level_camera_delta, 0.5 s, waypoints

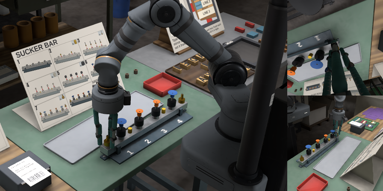R -71 979 1271, 0 100 0, -32 0 -95, 34. Camera 1046, 3 53 85, 100 -5 0

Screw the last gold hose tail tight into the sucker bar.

R500500501500501500481
